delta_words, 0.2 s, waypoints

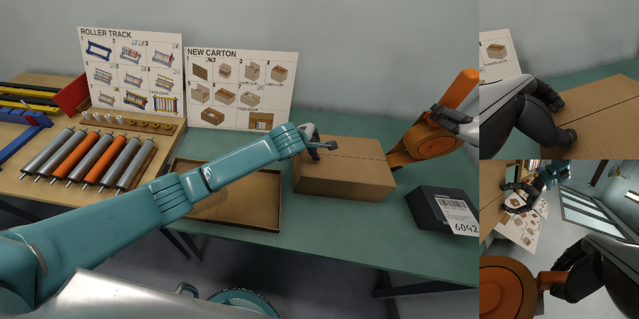R 464 290 354, 1 29 96, -92 -36 12, 16, tips 6 30 123, 21 57 124, 6 65 126. L 237 452 393, 57 82 1, -13 10 -99, 43, tips 15 -18 124, 21 -76 126, 4 -76 125. Base. Head 12 52. Camera 574, 0 79 62, 100 0 0

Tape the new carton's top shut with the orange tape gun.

R left 2 up 8 away 1 tipaway 1 tipleft 1 close 15t521529490i499489495m499485493 L down 12 near 2 tipnear 1 tipleft 1 open 10t496507500i500500500m500496502 B500500500 E499500
